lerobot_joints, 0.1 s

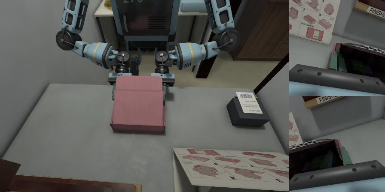R joints 41 30 -84 108 -42 -79 98, 449 -109 881, 97 -3 -25, -4 -100 -5, 27. L joints 44 29 -88 108 -40 -81 99, 448 94 880, 97 1 -26, 2 -100 5, 2. Torso joints 510. Base. Camera 814 59 1390, -60 -7 -80, -7 100 -4
{"right_j1.pos": 40.8, "right_j2.pos": 30.5, "right_j3.pos": -83.9, "right_j4.pos": 108.2, "right_j5.pos": -42.1, "right_j6.pos": -78.9, "right_j7.pos": 97.5, "right_grip.pos": 24, "left_j1.pos": 44.3, "left_j2.pos": 29.0, "left_j3.pos": -88.1, "left_j4.pos": 107.6, "left_j5.pos": -39.9, "left_j6.pos": -80.6, "left_j7.pos": 99.0, "left_grip.pos": 2, "t1.pos": 509.7, "forward.pos": 0.0, "left.pos": 0.0, "turn_left.pos": 0.0}

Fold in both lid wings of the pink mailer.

{"right_j1.pos": 40.8, "right_j2.pos": 30.5, "right_j3.pos": -83.9, "right_j4.pos": 108.5, "right_j5.pos": -42.0, "right_j6.pos": -79.2, "right_j7.pos": 97.2, "right_grip.pos": 28, "left_j1.pos": 44.4, "left_j2.pos": 29.1, "left_j3.pos": -88.1, "left_j4.pos": 107.7, "left_j5.pos": -39.5, "left_j6.pos": -80.3, "left_j7.pos": 98.7, "left_grip.pos": 0, "t1.pos": 509.6, "forward.pos": 0.0, "left.pos": 0.0, "turn_left.pos": 0.0}
